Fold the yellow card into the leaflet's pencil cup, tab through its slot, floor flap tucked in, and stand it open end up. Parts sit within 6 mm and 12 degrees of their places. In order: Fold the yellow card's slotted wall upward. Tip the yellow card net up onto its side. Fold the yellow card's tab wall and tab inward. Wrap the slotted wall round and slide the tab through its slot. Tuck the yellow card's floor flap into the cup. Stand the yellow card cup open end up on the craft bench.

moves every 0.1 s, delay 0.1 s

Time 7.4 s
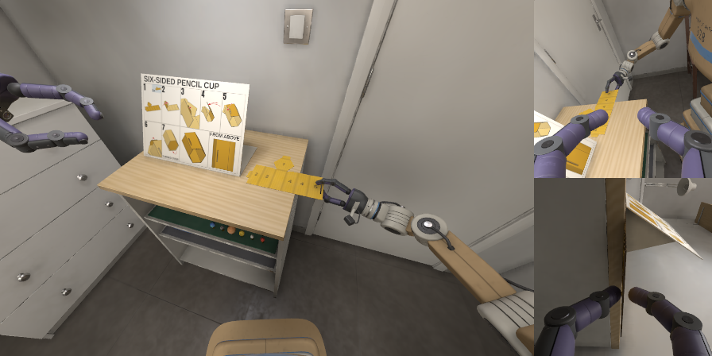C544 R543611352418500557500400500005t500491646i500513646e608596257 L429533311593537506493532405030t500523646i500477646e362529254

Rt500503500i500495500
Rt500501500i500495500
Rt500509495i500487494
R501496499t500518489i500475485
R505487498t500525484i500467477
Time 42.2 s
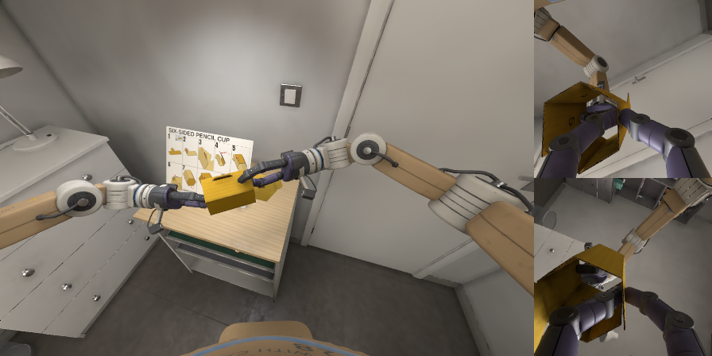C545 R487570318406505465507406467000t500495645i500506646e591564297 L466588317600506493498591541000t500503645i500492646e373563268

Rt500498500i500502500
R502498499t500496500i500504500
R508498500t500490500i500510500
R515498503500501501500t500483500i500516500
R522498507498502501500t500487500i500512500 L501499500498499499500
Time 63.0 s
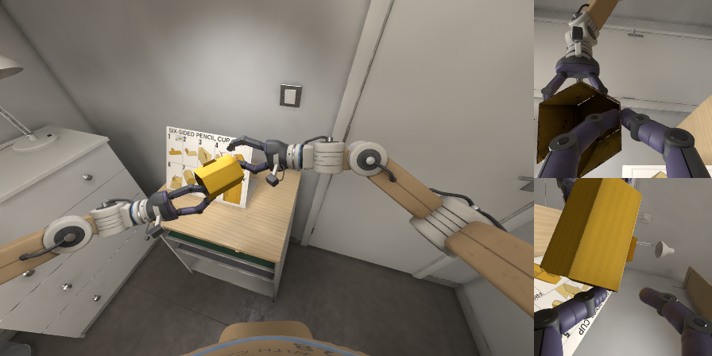C544 R478573345407520529477403495032t500475646i500524646e586576293 L461593326595499530505599487000t500503645i500492646e369573254

R523498509
R526511503501501504500
R524525493501503508500 L501500499499500501500
R522534486501505510500 L497505502492500503500
R520539482502507509500 L491512507484499506500
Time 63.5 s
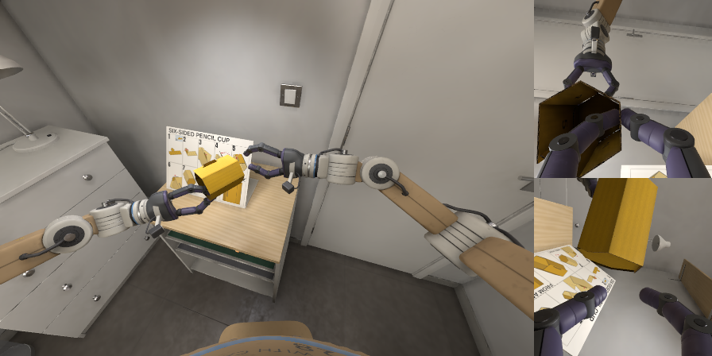C545 R489580345406513533484401495032t500475646i500525646e593581287 L460594326595501530504599484000t500503645i500492646e369573254

R520542479502509507500i500499500 L484519513476497508500e498486511
R520540479502510506500 L479522517471494510500e499485514
R519539480501511504500 L476523520469490510500
R518537481500511501500 L475523521469487510500
R516532483499509500500 L474521522471485509500
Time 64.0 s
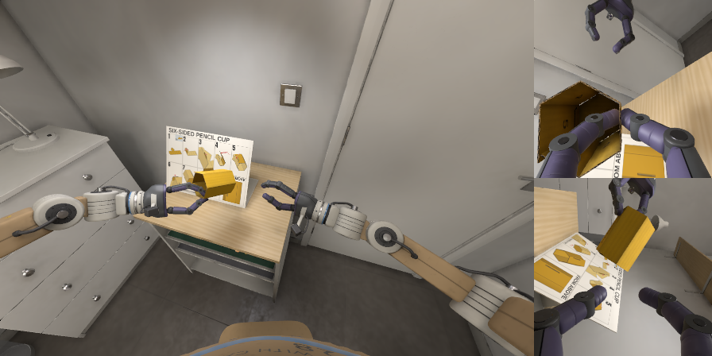C544 R499602336413503549493400495032t500475646i500524646e601598263 L449606336589531533495579439000t500503645i500492646e369567259

R513527485499508499500 L473520524472482508500
R510520489500507498500 L474519524473481507500
R507514492500505499500 L474518523474479507500
R504508495 L475517522475477507500
L476516521476476506500
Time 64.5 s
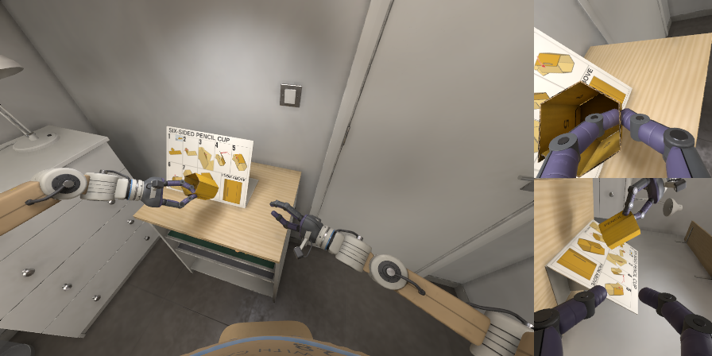C544 R505614330420506559491400497032t500475646i500524646e602603250 L434619349571560537516538409000t500503645i500492646e373563268

R500499498 L478515519477475506500
L481515517478474506500
L484514515480474506500
L486512512482474507500
L490510508485477507500
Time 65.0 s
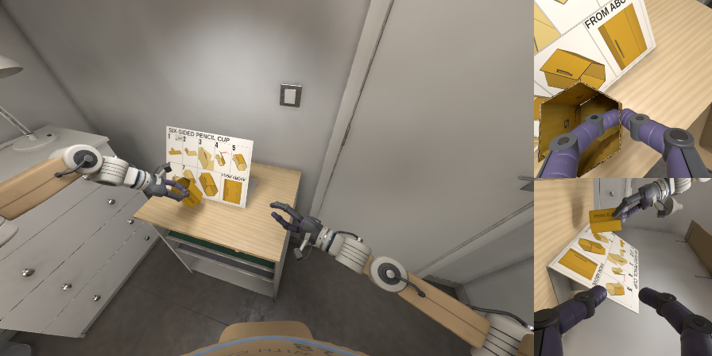C544 R505614330420505559491400497032t500475646i500524646e602603249 L422628359546581536557503418000t500503645i500492646e383561280

L493507505487481506500
L495505503491485505500
L497503501494489504500
L499501499496494502500
hold
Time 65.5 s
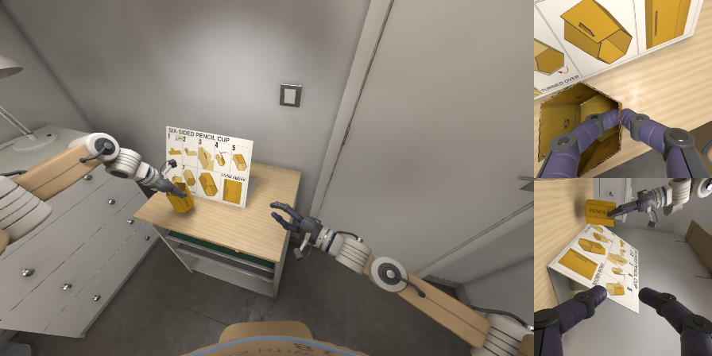C544 R505614330420505559491400497032t500475646i500524646e602603249 L417633362529591530579495439000t500503645i500492646e392558288

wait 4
R500499499
L501498498
hold
hold
L503507495502500502500
L504515493503500504500
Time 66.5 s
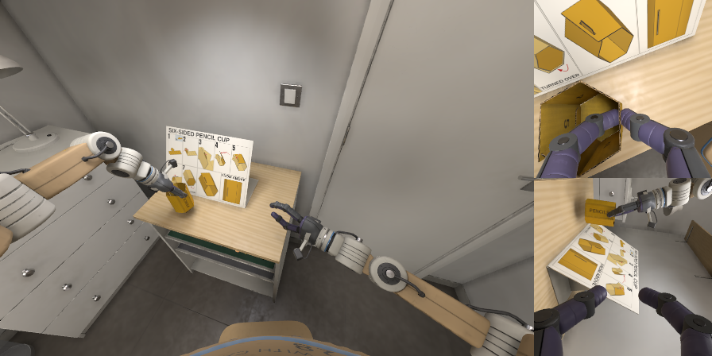C544 R505614330420505559491400497032t500475646i500524646e602603249 L417633362529591529579495439000t500503645i500492646e393558289

L503514494502500503500
L501509497
L501504498
L501500499501500500500
hold
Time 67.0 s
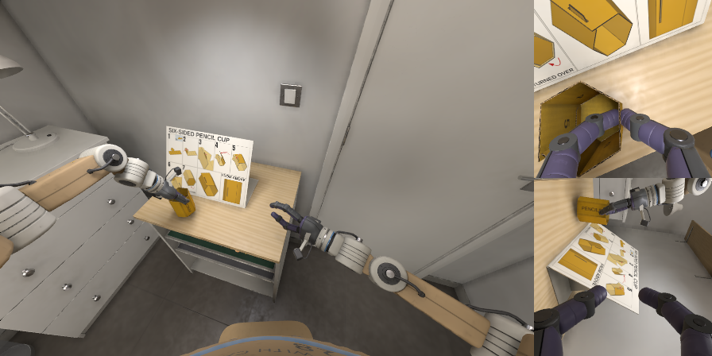C544 R505615330420505559491400497032t500475646i500524646e602603249 L418639360525592531579499439000t500503645i500492646e392562286

L500498498
hold
L501500498
L501501499
L501502499
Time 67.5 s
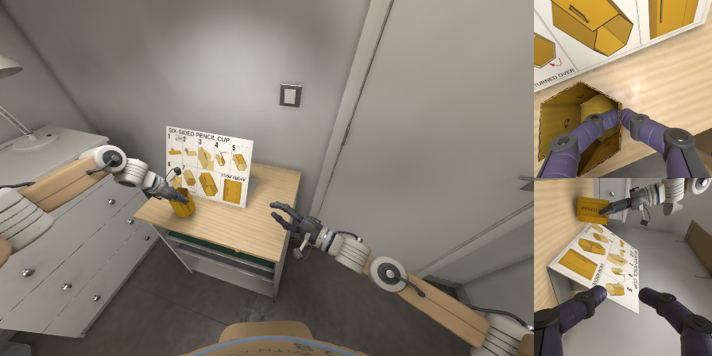C544 R505614330420505559491400497032t500475646i500524646e602603249 L418640360525591532579500439000t500503645i500492646e392563286

L500502498e503499502
L500502498e502497501
L500501499
L501501498
hold
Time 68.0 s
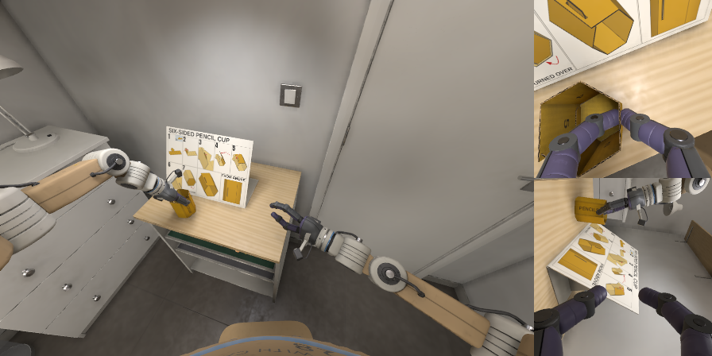C544 R505615330420505559491400497032t500475646i500524646e602603249 L418642360525591532579500439000t500503645i500492646e392563286

L500498499
L500498499
hold
hold
hold
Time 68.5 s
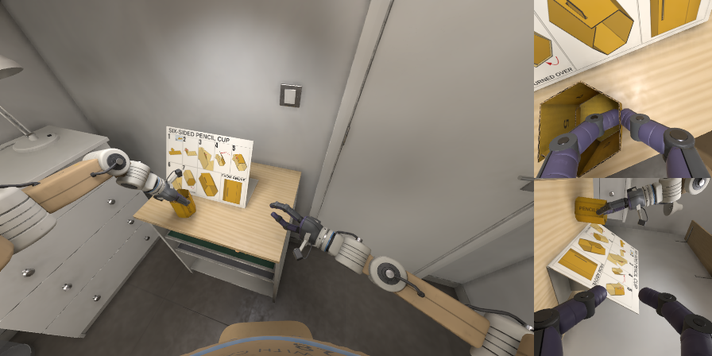C544 R505615330420505559491400497032t500475646i500524646e602603249 L418642361525591532579500439000t500503645i500492646e392563286

hold
Lt500480487i500530482
Lt500490495i500514493
Lt500501500i500499500
Lt500503500i500498500
Lt500505500i500496500
Lt500516500i500487500
Lt500524500i500479500
Lt500518501i500486501
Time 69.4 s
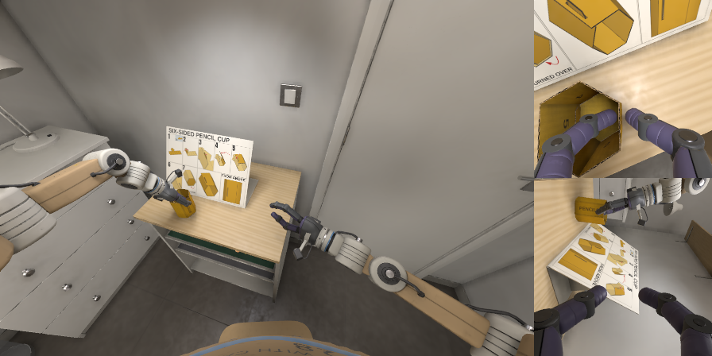C544 R505615330420505559491400497032t500475646i500524646e602603249 L418642360525591532579500439015t500515645i500483646e392563286

hold
Li500499500
hold
L500496498
L500492497
L499486496
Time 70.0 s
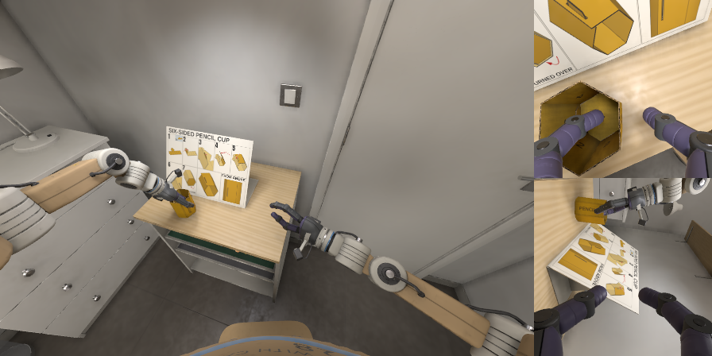C544 R505615330420505559491400497032t500475646i500524646e602603249 L418641360525591532579500439040t500529646i500472646e392562286

L498481495
L497476494
L497471493
L497469492500500500500
L497469492
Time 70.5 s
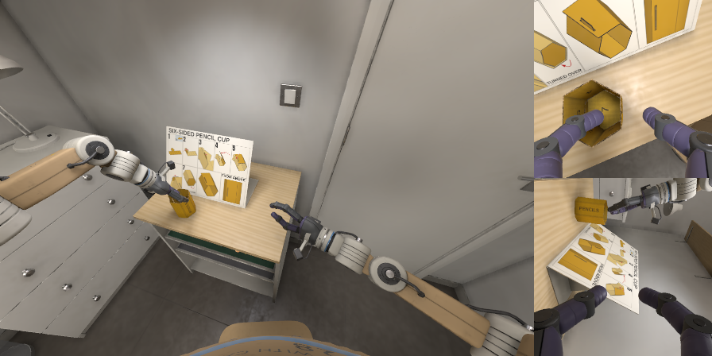C544 R505615330420505559491400497032t500475646i500524646e602603249 L417629358525591533579500439040t500529646i500472646e387558284

L496469493
L497471494
L498474494
L498478494
L498481495
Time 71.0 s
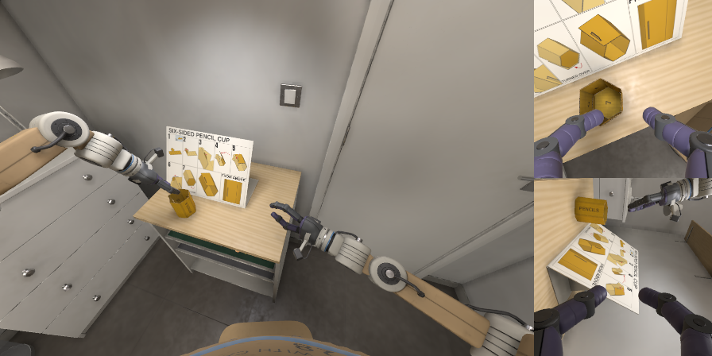C544 R505615330420505559491400497032t500475646i500524646e602603249 L414614355525591533579500439040t500529646i500472646e382552282

L499486496
L500491498
hold
hold
hold
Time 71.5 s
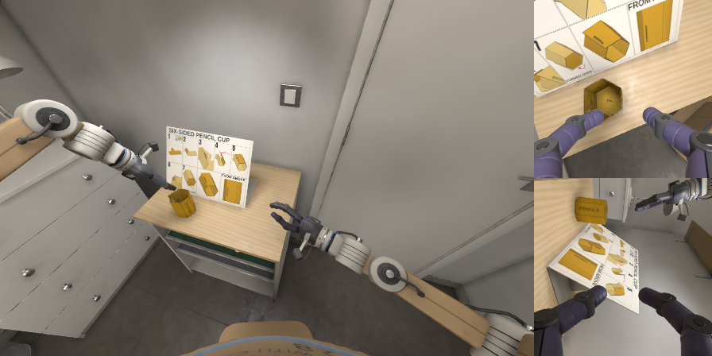C544 R505615330420505559491400497032t500475646i500524646e602603249 L414610354525591533579500439040t500529646i500472646e381549282

hold
hold
hold
hold
hold
